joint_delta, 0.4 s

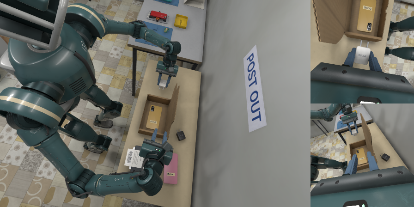R joints 42 31 -10 97 -84 95 -44, 486 -150 234, 7 87 -49, 100 -8 -1, 29. L joints 50 44 -43 103 -96 94 -46, 458 172 112, 0 -42 -91, -100 5 -2, 37. Torso joints 362. Base. Camera 419 -342 862, 3 45 -89, 97 20 13

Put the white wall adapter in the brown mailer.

R529493441338463522329487 L530395443555445498665492 B500500500
